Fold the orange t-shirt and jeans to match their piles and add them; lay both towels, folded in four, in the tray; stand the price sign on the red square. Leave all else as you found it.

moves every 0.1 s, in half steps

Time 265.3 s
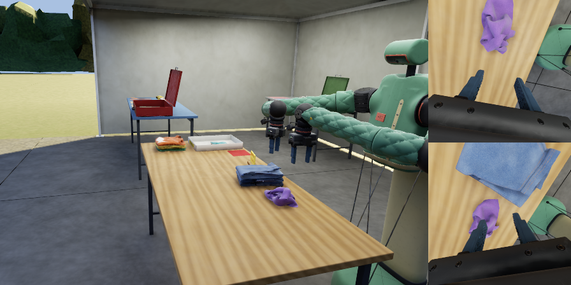C514 R578608629499600500560501580050e599569752 L597604576500600500596500529059e673562476

R504498495 L505498493503504505500
R504500491501500502497 L507502487503510510497
R504504486502502503500 L508506482504516516500
R506508485504502502500 L509508479506520519500
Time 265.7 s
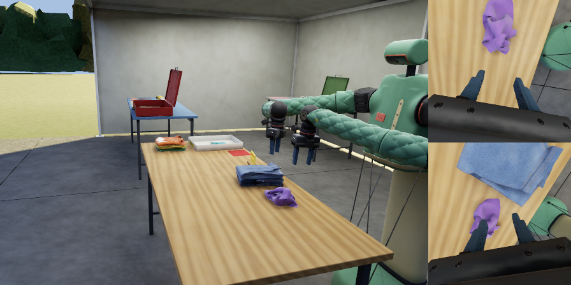C514 R578609627498600501561501579047e598569751 L598606573491600504598508520056e678563472

R507512484504500502500 L509510479509522520500
R505514484505500504496 L508512482509522520497
R504518486503502505500 L505514484507522521500
R505520488502502503500 L505518488508522523500
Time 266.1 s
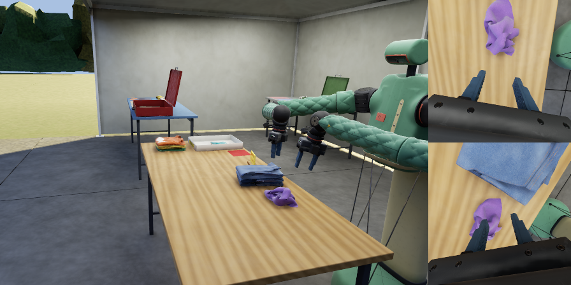C514 R579613624495600504562500579043e597571747 L599609569477597512597522505053e689567466

R503522489504502502500 L504520491508522523500
R501522490504502502497 L504520491509522520496
R502526492502500503500 L503522494509522520500
R501528493503500505500 L503524498507522521500
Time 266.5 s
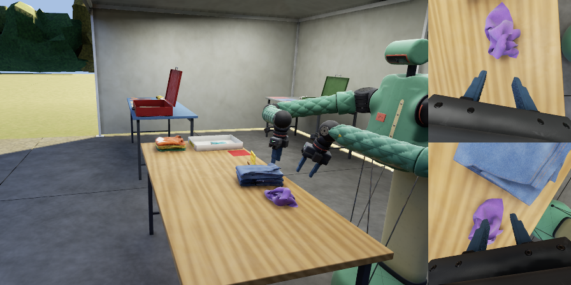C514 R579620621493600506562500578040e596573743 L599615567465591523592538490049e701572461

R502528495503502505500 L502524499507522521500
R502528495502502503497 L501524497509522520496
R501532497504502502500 L500526500510522522500
R500532500 L500526500508520523500
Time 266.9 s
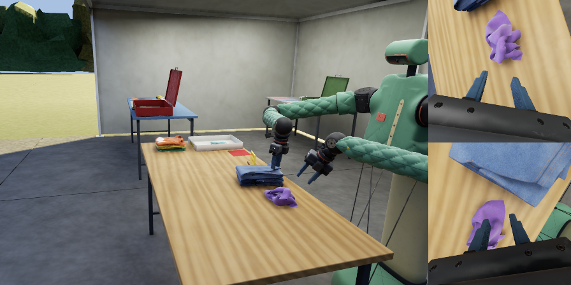C514 R579627620491599509563499577037e596576741 L599621566456583535582553478045e711577458

R500532500502500503500 L499528503507518524500
R500536500503500505500 L498530504505516525497
R499540503503502505500 L493534508504514528500e519524501
R498544504502502503497e501516490 L489536513502512529500
